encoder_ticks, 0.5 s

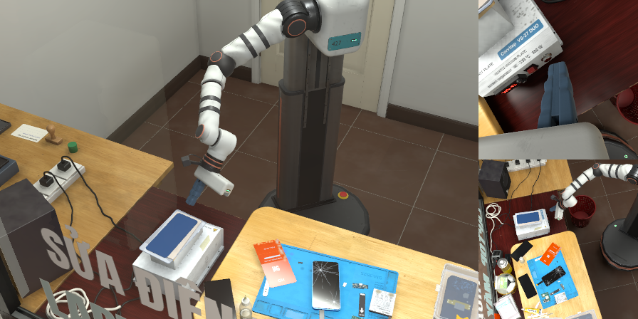R joints -11 64 69 -151 46 67, 358 -596 845, 29 -60 -74, -90 -43 0, 0. Torso joints 830. Camera 1647 -822 2098, -73 22 -64, 30 95 -2
1924,2781,2831,330,2570,2807,0,830

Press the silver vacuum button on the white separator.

1987,2687,2740,257,2519,2756,1,830
